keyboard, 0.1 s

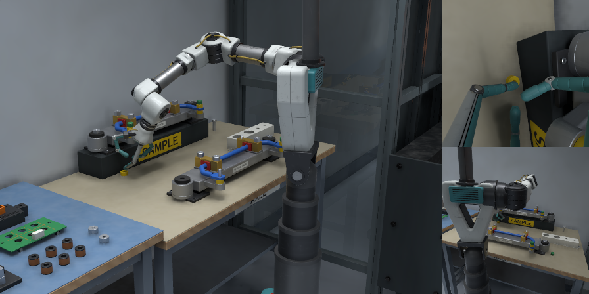R -351 796 2134, -45 86 25, -19 -37 91, 9, tips 0 0 200, 14 8 146, -14 8 146. Base. Camera 1648, 0 32 95, 100 0 0

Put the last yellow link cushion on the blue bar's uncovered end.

> a2 f3
